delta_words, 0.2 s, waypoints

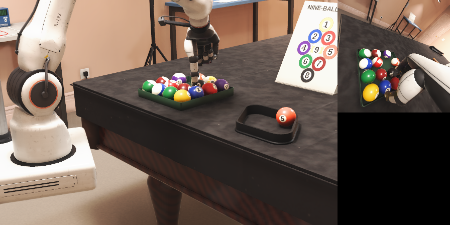R 71 437 1679, 0 100 0, 11 0 99, 39, tips 21 25 177, 21 108 178, 9 62 105, -14 57 94, -30 56 84. Camera 534, -1 32 95, 100 5 0

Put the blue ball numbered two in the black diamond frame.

R left 1 down 2 ccw 1 open 1t500500500i500500500m500500500r500500500l501500500
